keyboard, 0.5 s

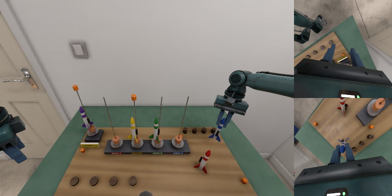R 341 405 377, -11 97 -21, -87 0 49, 16. L -396 348 206, -3 100 -3, -71 0 71, 47. Base. Head 0 35. Camera 576, 0 57 82, 100 0 0

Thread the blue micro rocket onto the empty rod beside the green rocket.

R> a61 r84 s39 q38 x2
